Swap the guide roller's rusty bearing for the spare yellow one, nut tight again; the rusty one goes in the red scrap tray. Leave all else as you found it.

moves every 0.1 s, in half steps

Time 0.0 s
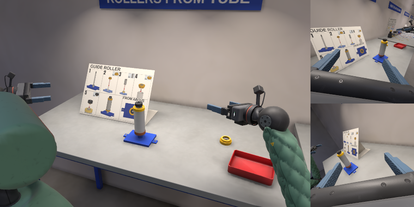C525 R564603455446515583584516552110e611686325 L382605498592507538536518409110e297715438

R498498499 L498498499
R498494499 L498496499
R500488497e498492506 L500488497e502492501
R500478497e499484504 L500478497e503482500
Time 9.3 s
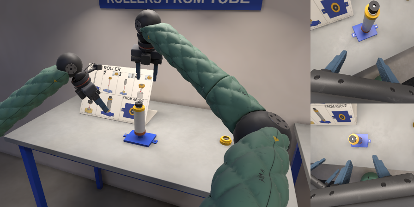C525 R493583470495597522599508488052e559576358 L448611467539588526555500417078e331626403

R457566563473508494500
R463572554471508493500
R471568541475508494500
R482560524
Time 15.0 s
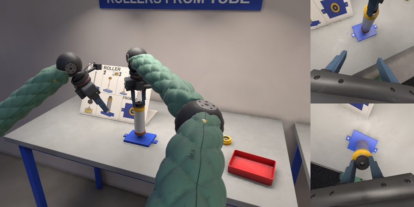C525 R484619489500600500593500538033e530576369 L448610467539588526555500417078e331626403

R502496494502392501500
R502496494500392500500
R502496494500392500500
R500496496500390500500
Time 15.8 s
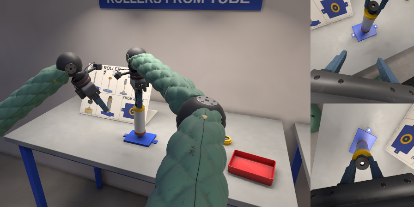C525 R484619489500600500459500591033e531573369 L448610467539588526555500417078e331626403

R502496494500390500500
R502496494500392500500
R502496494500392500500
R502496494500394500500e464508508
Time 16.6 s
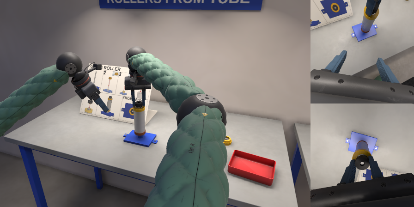C525 R484619489500600500401500487033e531572369 L448610467539588526555500417078e331626403

hold
R502496494500500500500
hold
hold
hold
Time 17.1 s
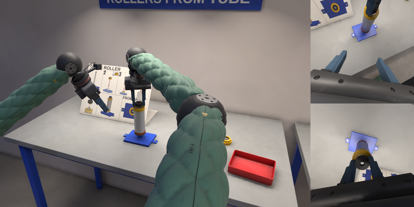C525 R484619489500600500401500487033e531572369 L448610467539588526555500417078e331626403

R502496494500514500510
R502496494500530500508
R502496494500564500500
R500496496500596500500
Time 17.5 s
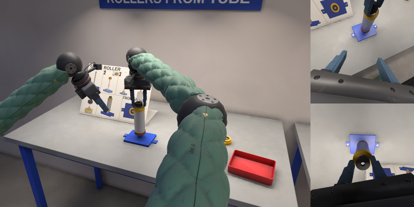C525 R484619488500600500402500520041e531572369 L449610466539588526555500417078e331626403

R500496496502612501500
R500496496502612501500
R500496496499610502500
R500496496499612502500
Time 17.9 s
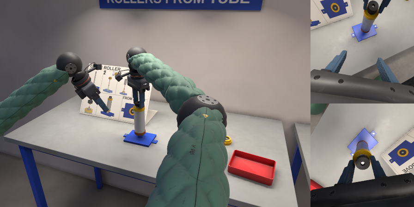C525 R484619488500600500449500586041e531573369 L448610467539588526555500417078e331626403

R500498496500612500500e463512509
R500498496500612500500
R499498494500612500500
R500494496500614500500
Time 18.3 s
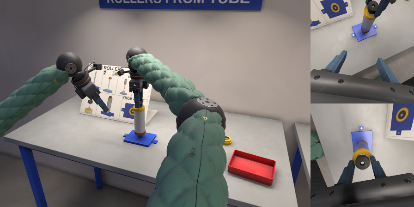C525 R484619488500600500530500595041e531574369 L448610467539588526555500417078e331626403

R500496496500612500500e462512507
R500496496500612500500
R499498494500614500500
R500498496500610500500
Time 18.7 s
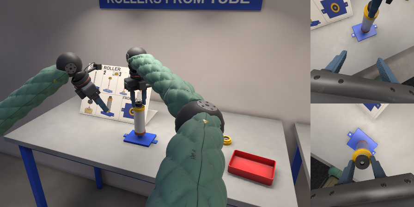C525 R484619488500600500591500542041e530576369 L448610466539588526555500417078e331626403

R500496496500614500500
R500496496500614500500
R500496496500612500500e461512508
R500498496500612500500
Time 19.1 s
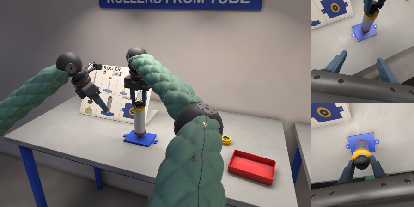C525 R484619488499600500592500461041e529578369 L448610466539588526555500417078e331626403

R500498496500612500500
R502496497500614500500
R500496496500612500500
R500496496500610500500
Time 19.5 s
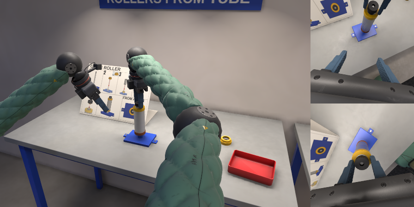C525 R484619488500600500532500405041e529580369 L448610467539588526555500417078e331626403

R500496496500612500500
R500496496500610500500e462508507
R500496496500610500500
R500498496500606500500
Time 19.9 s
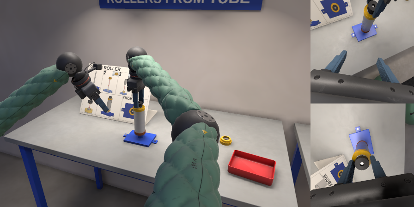C525 R484619488500600500452500412041e528582369 L448610467539588526555500417078e331626403

R500496496500566500500
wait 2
R500496496500500500500
hold
R500496496500498500486
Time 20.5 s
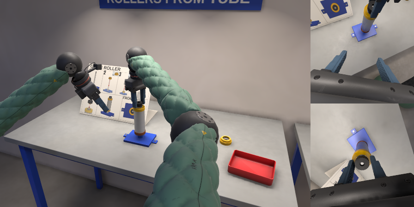C525 R484619488500600500436500423041e527583369 L448610467539588526555500417078e331626403

R500496496500488500500
R500496496500472500500
R500496496500438500500
R500496496502406501500
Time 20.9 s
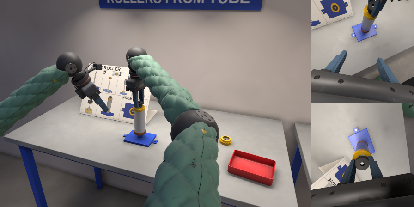C525 R484619488500600500457500410032e528582369 L448610467539588526555500417078e331626403

R500496496502392501500e474490507
R502496494500386500500
R500496493500386500500
R500496493500388500500
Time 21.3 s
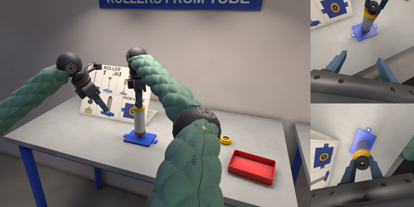C525 R484619489500600500536500407032e529580369 L448610467539588526555500417078e331626403

R500496493500388500500
R500496493500388500500
R500496493500386500500e466496509
R500496493500386500500
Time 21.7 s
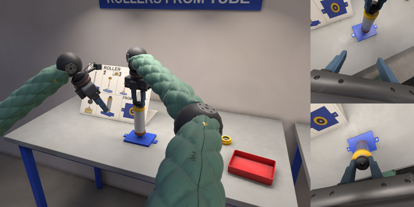C525 R484619489500600500593500464032e529578369 L448610467539588526555500417078e331626403

R500496493500388500500
R500496493500388500500
R501496491500388500500
R503496492500390500500
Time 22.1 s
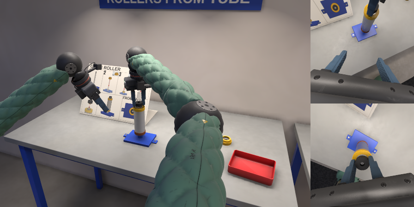C525 R483619489500600500590500544032e530576369 L448610467539588526555500417078e331626403

R503496492500386500500
R503496492500386500500
R502496494500390500500
R502496494500390500500
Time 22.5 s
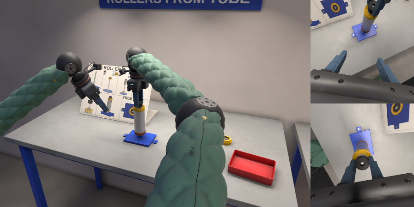C525 R483619489500600500527500596032e530574369 L448610467539588526555500417078e331626403

R502496494502388501500e469500508
R502496494502386501500
R502496494500390500500
R502496494500390500500
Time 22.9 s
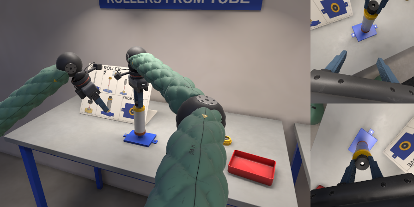C525 R483619488500600500447500585032e531573369 L448610467539588526555500417078e331626403

R502496494502388501500
R503496495502386501500
R503496495500386500500e464504508
R502496494501394498500
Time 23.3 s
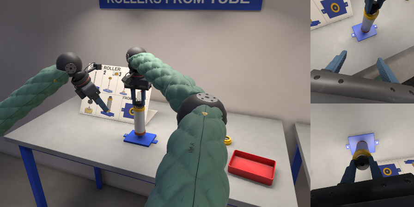C525 R484619488500600500402500518032e531572369 L448610466539588526555500417078e331626403

R500496496500432500500
R500496496500474500500
hold
hold
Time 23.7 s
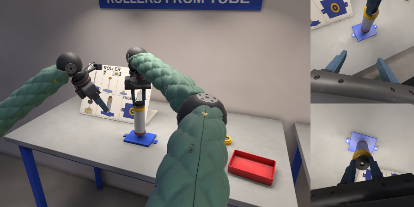C525 R484619488500600500401500487032e531571369 L448610466539588526555500417078e331626403

R502496494500512500510
R502496494500530500509
R502496494500564500500
R500496496500596500500
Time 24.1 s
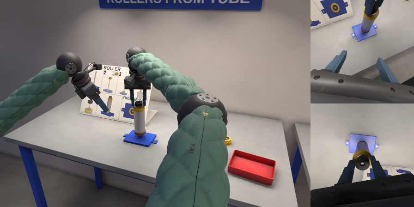C525 R484619488500600500401500511041e531572369 L448610467539588526555500417078e331626403

R500496496500612500500
R500496496500610500500
R500496496500612500500e461516508
R500496496500614500500
